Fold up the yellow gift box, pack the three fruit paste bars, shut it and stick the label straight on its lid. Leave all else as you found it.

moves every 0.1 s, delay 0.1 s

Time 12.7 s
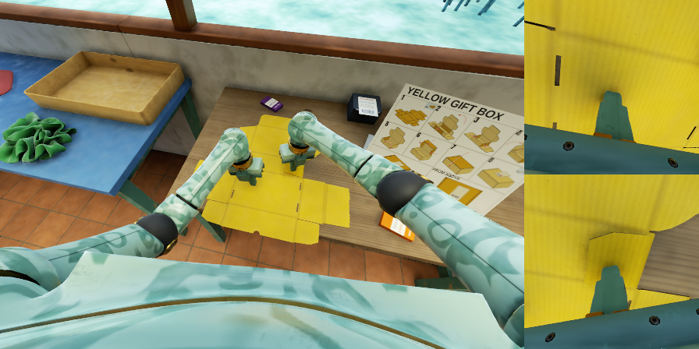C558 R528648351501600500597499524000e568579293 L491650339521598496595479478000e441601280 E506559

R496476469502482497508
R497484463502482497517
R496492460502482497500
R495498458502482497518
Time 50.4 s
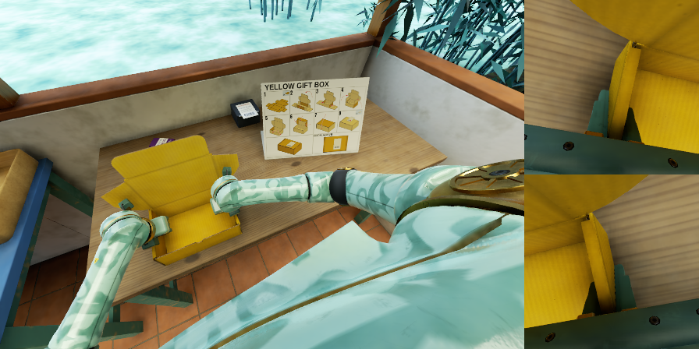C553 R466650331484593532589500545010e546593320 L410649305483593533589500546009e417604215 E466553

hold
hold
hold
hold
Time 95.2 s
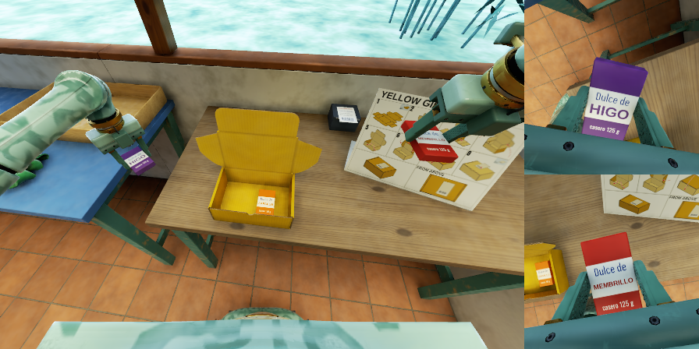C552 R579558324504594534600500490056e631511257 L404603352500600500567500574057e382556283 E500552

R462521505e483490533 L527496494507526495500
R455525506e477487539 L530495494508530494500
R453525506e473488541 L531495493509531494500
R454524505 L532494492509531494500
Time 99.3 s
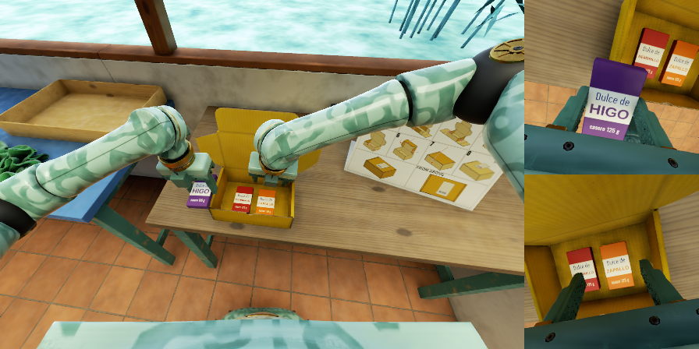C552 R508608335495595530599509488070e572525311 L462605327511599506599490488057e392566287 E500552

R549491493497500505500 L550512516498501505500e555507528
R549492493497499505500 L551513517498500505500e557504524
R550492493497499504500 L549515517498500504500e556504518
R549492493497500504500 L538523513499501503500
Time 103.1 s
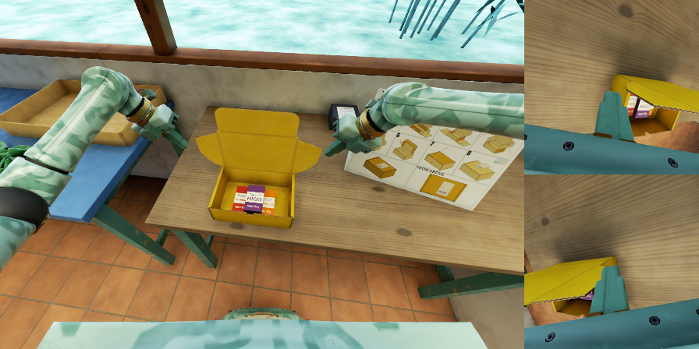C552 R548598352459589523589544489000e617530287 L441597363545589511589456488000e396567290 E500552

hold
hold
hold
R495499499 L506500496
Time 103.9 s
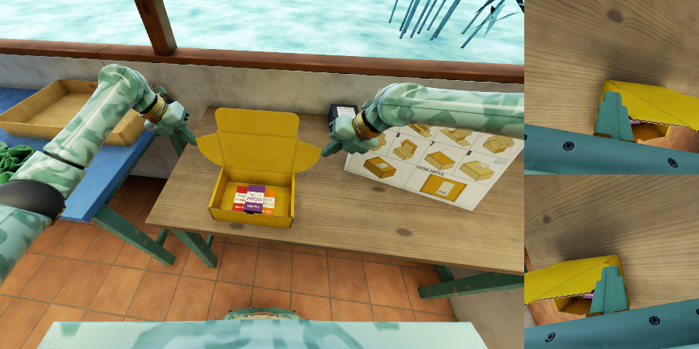C552 R545598351459589523589544489000e616530288 L448597364544589512589457488000e399568292 E500552

R493499488 L505499487
R492500487 L506500486
R492500485 L506500484
R490500482 L506501481
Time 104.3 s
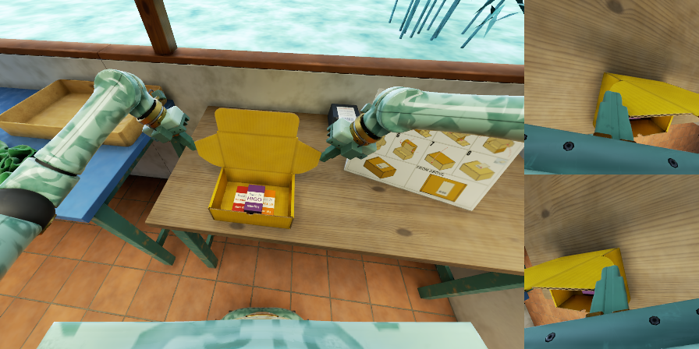C552 R543598346460589523590543489000e617529287 L448597359544589513590457489000e395569289 E500552

R488501481e502496498 L508501479
R483501480e498495502 L512501476
R478500479 L517501474
R472500482 L523500476e501507495
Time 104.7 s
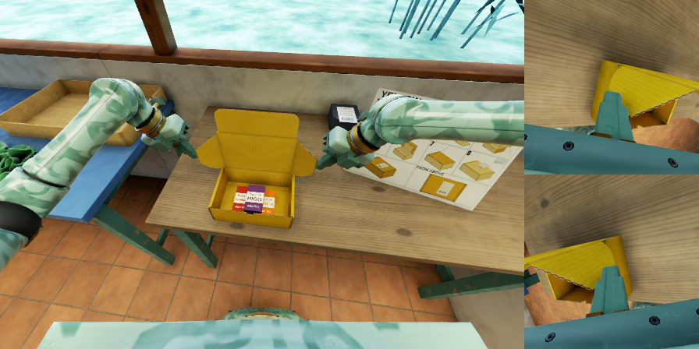C552 R538598339460589523589543489000e617527287 L451597351545589513589457488000e391570284 E500552

R469500487 L527500480e507508500
R467500494 L530500487
R467500501 L532500494
R470499509 L532500501
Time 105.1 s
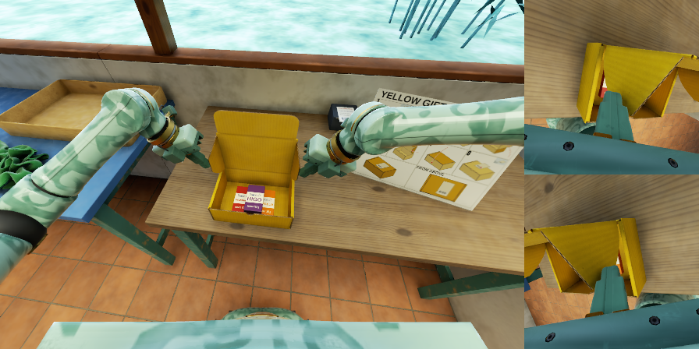C552 R525598333460589523589543489000e610526294 L462597343545589513589457489000e393573284 E500552

R476499511 L526499505
R500496496 L499496496
R524490478501498500500 L470492485500502500510
R525478474503490495500 L459489482504511502507e470492479
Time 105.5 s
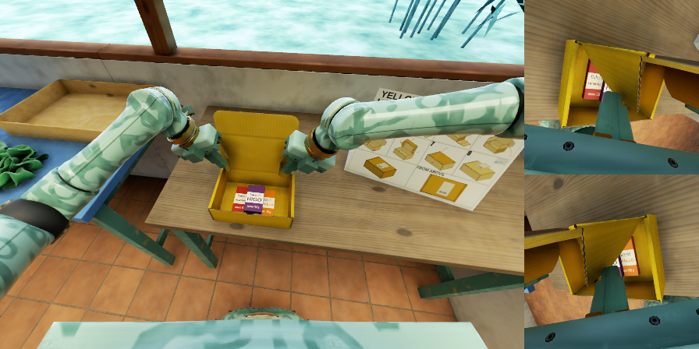C552 R517598335460589523589543488000e604526298 L470597342545589512589456489000e398573286 E500552

R513468481505482489500 L459488488509521504505e476492482
R497464494507476485500 L464490497512529506500e485492490
R485461502508472482500 L470491502514534508515
R481460505509471482500 L477491506515537508500
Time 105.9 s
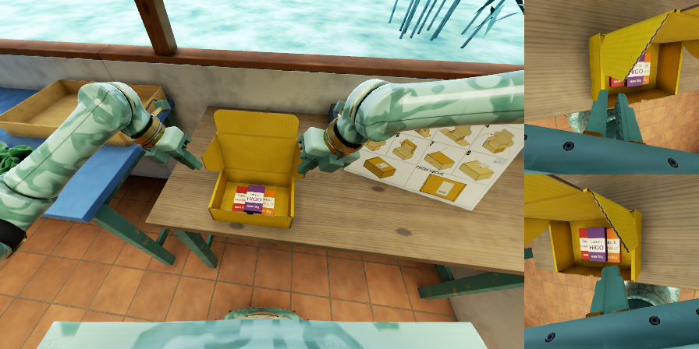C552 R523586328467592521594531513000e607517294 L454593338543590510584464460011e387570280 E500552

R481459506509472482500 L482491509516539509510
R482464509509472482500 L489493513517538509500e509500510
R482469513508472482500 L494495516516537508510e514504512
R483474519508472482500 L499497520516538508500e519505515
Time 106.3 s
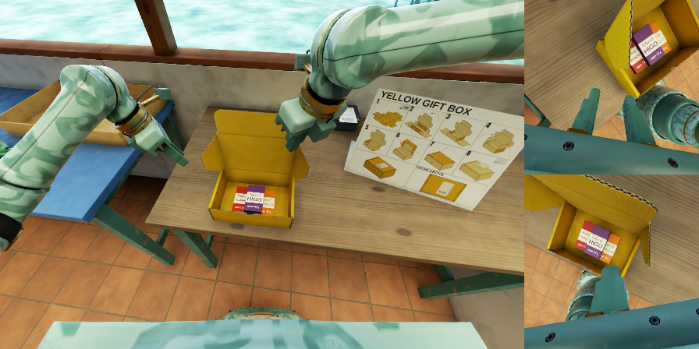C552 R515569331484596523584501555000e592503299 L446589342536593509551489414031e388568282 E500552

R484480523509472483500 L503498523516538509510e523505517
R485485528509472483500 L508499525517538509500e527507517
R486490532509473483500 L511499526517538508510e529507517
R486493535509472483500 L512499527517537508500e531507516
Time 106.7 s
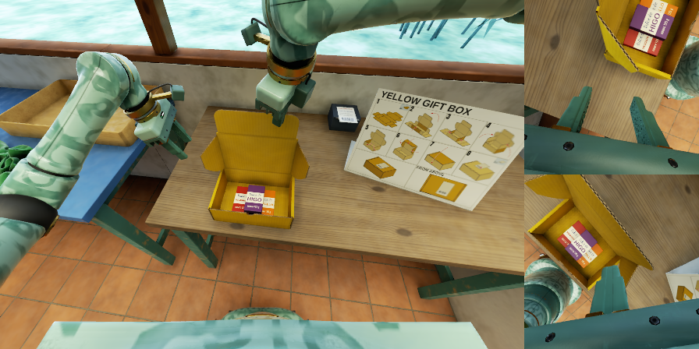C552 R508560341498595530550475583000e577499302 L447588351531594512495514401051e398571289 E500552

R487494534509473484500 L512499528517538509515e534507515
R492496521506484490500 L512499528517538509500
R498499506503495497500 L512499526516535508500
L508499516510521505500
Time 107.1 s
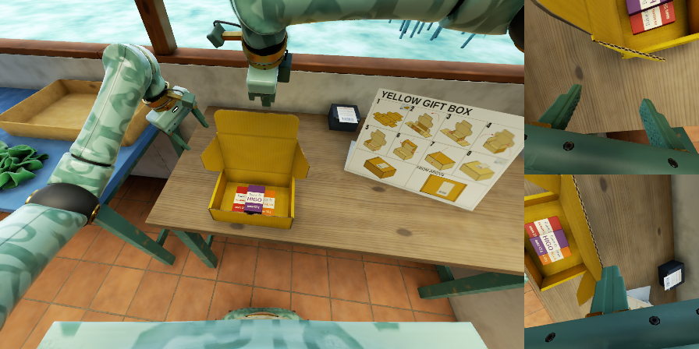C552 R502557354506591541512459590000e567502305 L452588363527594518440531427076e412573296 E500552

hold
hold
hold
R500499500 L500499499501500500500
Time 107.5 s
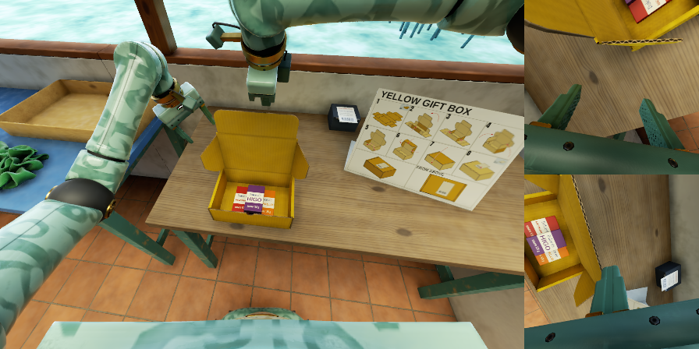C552 R502557354505591542511458590000e567503306 L454588367527594520426534442076e416573298 E500552

R500500500
R500504499
R500508498 L500500500
R501510498
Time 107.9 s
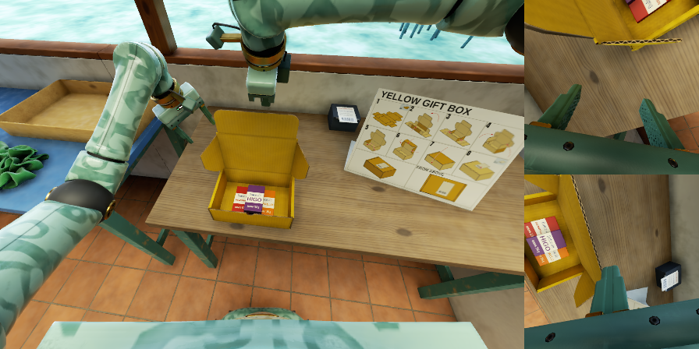C552 R502558354505591542511458590000e567503306 L454588367527594521426534443076e416573297 E500552

R501510498
R500509496
R499507494
R499505491
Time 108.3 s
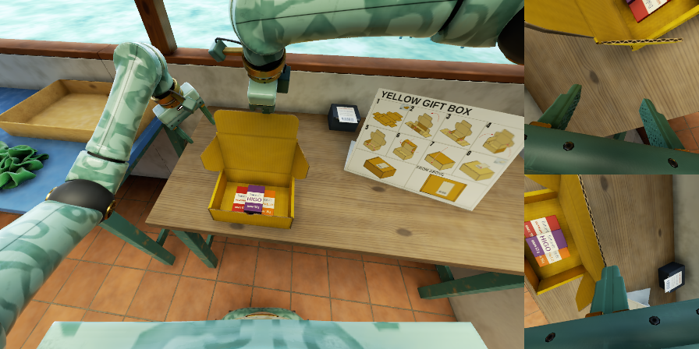C552 R502563353505591542511458590000e567505307 L454588367527594521426534442076e416573297 E500552

R498505486
R498507483
R497509481
R497514479
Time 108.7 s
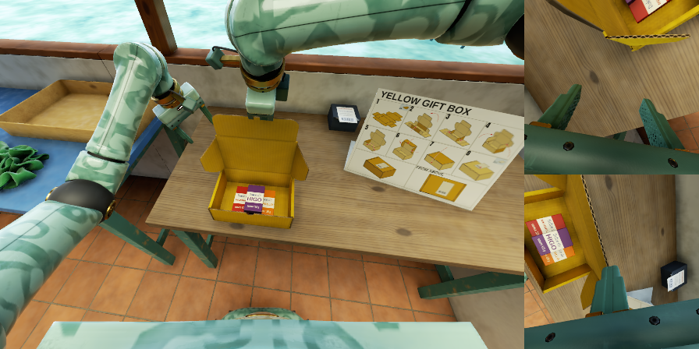C552 R502563348505590543511457590000e568504306 L454588368527594521426534442076e416574298 E500552

R497520477
R497528479
R497533484
R498534488
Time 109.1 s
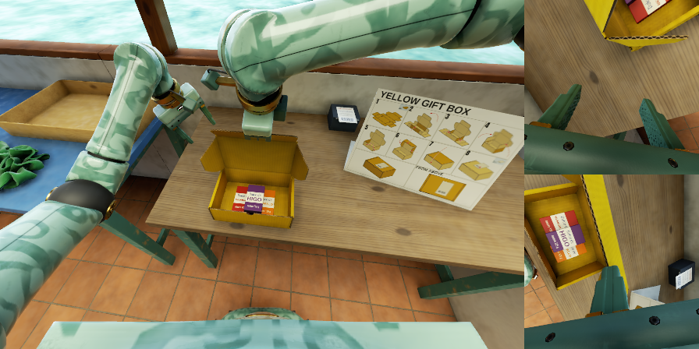C552 R500569339506590543511457589000e567503306 L454588368527594521426534442076e416574298 E500552

R499533493
R500532501
R501530509
R502528517
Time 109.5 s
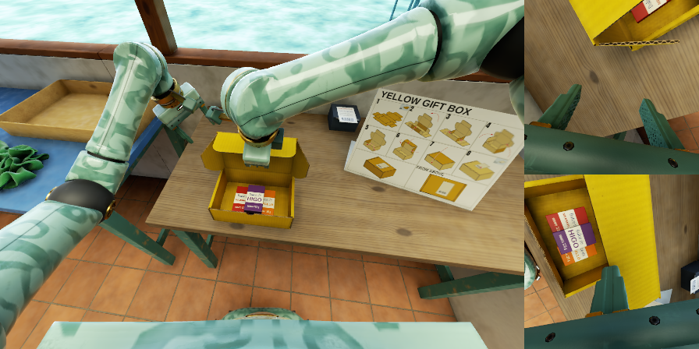C552 R500583336505591542511458590000e566510309 L454588368527594521426534442076e416573298 E500552

R503523516
R503513491
R507503465
R523495464500499500500
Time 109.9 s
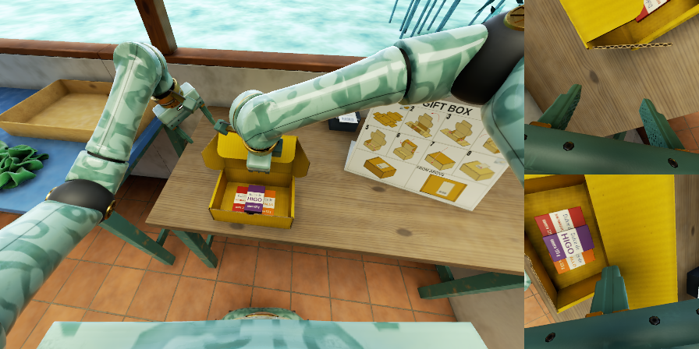C552 R501593338505591542511458590000e566517310 L454588367527594521426534442076e416573297 E500552

R541492477500496500510
R552492490499492500508
R554495496498488499510
R553496499498485499500
